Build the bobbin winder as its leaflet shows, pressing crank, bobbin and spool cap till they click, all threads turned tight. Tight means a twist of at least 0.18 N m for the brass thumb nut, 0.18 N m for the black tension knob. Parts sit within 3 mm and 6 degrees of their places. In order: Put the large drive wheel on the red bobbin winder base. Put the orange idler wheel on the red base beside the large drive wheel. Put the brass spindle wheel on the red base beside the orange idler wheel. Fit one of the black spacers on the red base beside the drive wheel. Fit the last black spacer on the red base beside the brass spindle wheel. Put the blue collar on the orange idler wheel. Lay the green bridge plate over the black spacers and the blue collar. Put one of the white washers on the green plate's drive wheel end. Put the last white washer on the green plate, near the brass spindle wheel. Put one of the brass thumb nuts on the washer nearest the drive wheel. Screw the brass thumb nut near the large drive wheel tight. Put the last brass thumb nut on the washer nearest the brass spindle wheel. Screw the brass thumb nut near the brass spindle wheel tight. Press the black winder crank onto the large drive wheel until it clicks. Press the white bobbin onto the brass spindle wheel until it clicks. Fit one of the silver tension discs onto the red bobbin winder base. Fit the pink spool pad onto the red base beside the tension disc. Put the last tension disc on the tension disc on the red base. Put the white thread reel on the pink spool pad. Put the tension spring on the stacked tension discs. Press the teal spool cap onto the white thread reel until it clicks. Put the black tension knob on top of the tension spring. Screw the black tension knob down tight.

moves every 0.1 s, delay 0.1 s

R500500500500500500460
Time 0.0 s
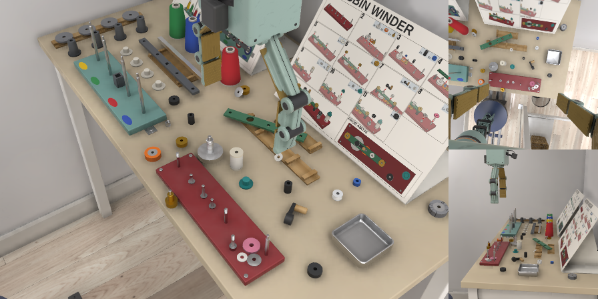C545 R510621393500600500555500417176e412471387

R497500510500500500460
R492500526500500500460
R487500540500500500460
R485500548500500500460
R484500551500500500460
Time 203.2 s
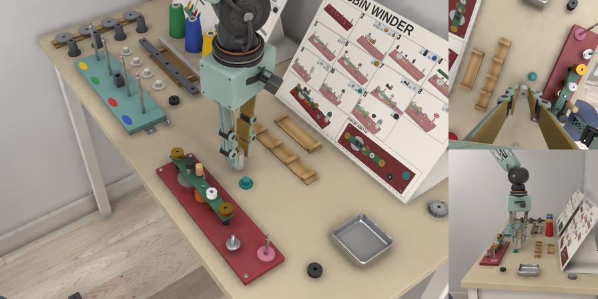C545 R509677429501600500434500425027e427509409

R509485456
R510485454
R510485454
R510486454
R509485455
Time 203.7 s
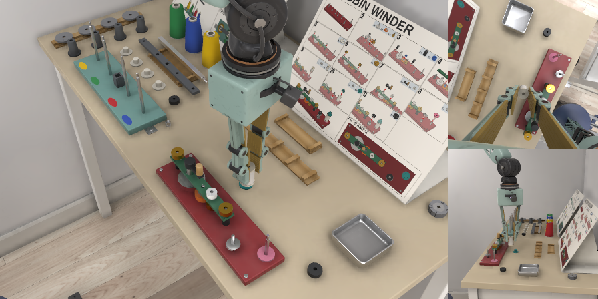C545 R513667407500600501434501425027e425505395

R510484455
R509485455
R510486454
R509491460
R507501469
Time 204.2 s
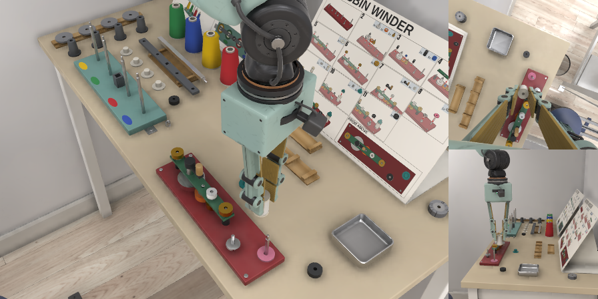C545 R518659382500600501434501425027e424503381

R504507482
R501505493
hold
R500500501
hold
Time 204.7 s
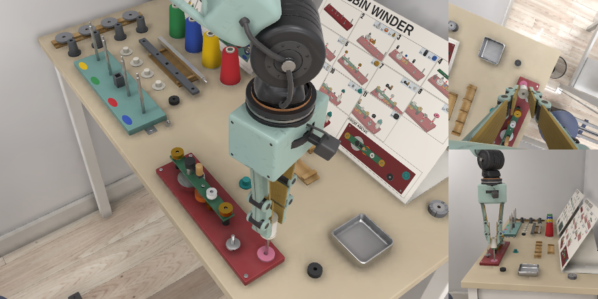C545 R520660373500600500434500425027e425504377

R500501500
R500503500
R501506500
R501509500
R500508500
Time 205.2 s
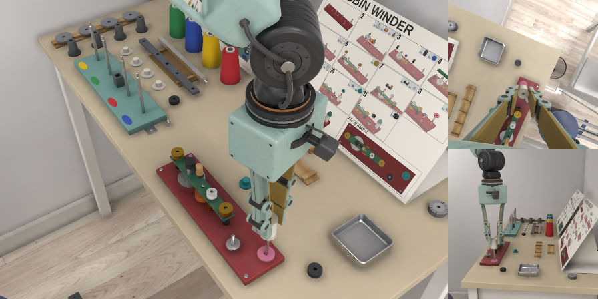C545 R520661373500600500434500425027e426505377

hold
hold
R500500500
hold
R500506500
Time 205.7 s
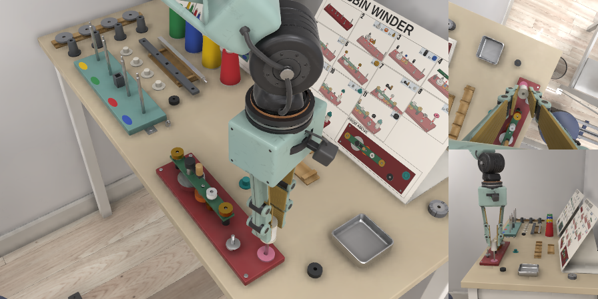C545 R520663373500600500434500425027e427506377

R500514500
R500520500
R500520500
R500518500
R500516500
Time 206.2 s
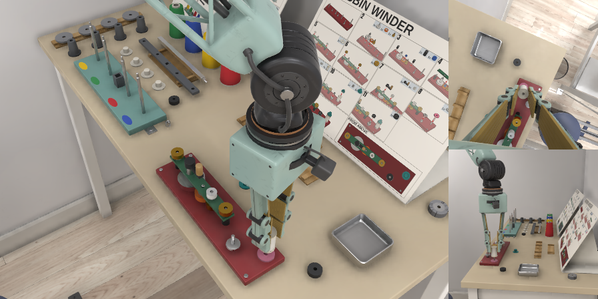C545 R520671373500600500434500425027e430509377

R500512500
R500506500
R500502500500500499513
hold
R500500500500500500500
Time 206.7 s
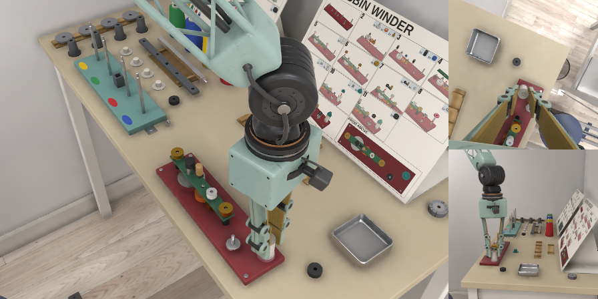C545 R520676373500600500434500425027e433512377

hold
hold
hold
R500491500
R500474500
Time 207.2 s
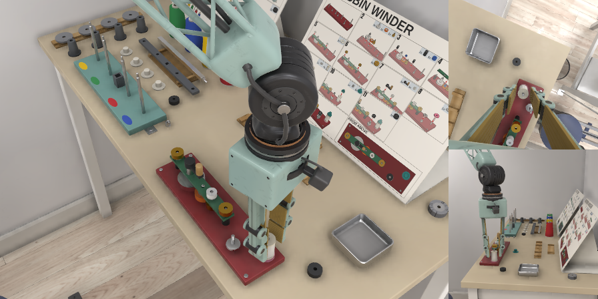C545 R520676373500600500434500425040e433512377

R498459505
R493455512
R486464524500502501500
R479480536500503501500
R474496545500504501481
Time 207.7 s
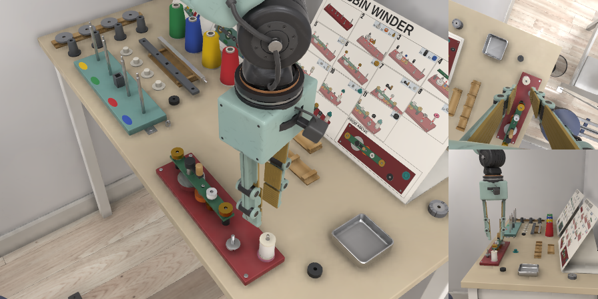C545 R516656380501600500432501426040e422502380

R473503548500504501500
R473504548500504501500
R473504548501504501500
R473504547502504501500
R473505547502504501500
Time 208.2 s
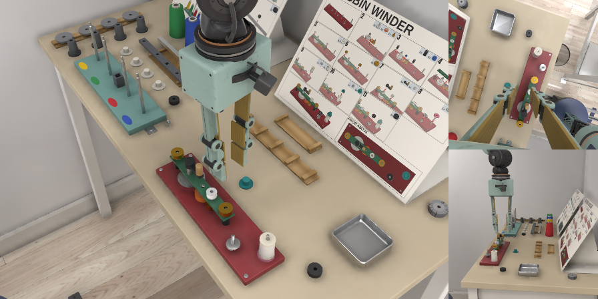C545 R503657403501600499427500431040e414495393

R473505547501504502500
R473504548501503502500
R473505547502503501500
R472505548502504501500
R472505547502504501500
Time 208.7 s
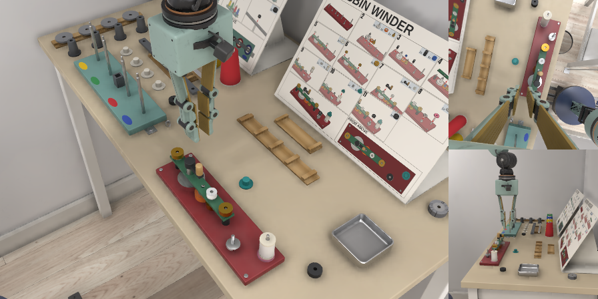C545 R489660429501600499423500436021e407493407

R473505548502504501500
R473506547502504501500
R474508547502504501500
R477517542502503501500
R482531532501502501500
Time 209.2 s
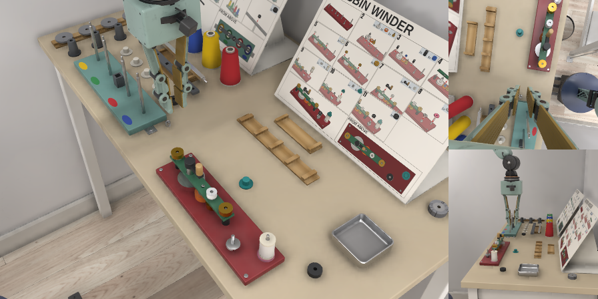C545 R475663454501600499418500443021e401492421

R488541521
R494539509502501501500
R499527501
R501513499
hold
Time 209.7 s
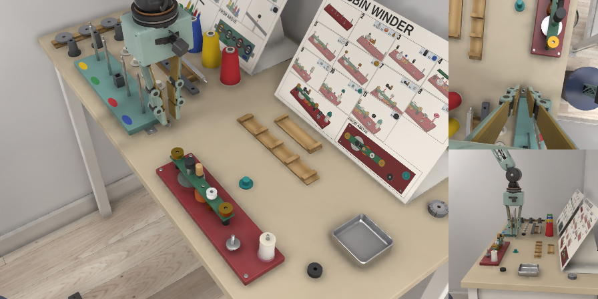C545 R469680464500600499416500445021e407500431

hold
hold
R499500502
R498500503500500500504
R498500502
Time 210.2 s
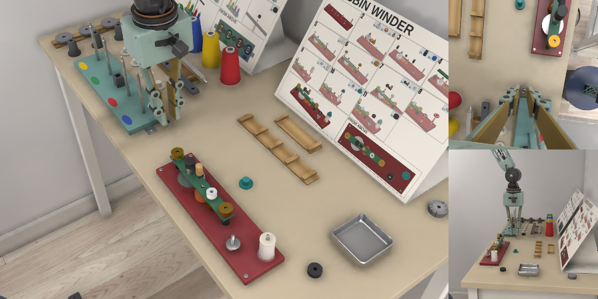C545 R469680464500600500417500445021e408500431

hold
hold
hold
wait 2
R500509500
R500517501
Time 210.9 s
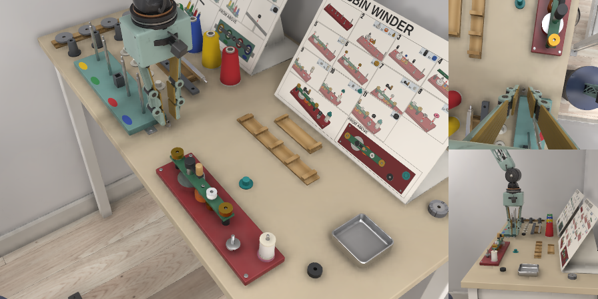C545 R469681464501600500417500445025e408500431

R500515501
R500506500
hold
hold
hold
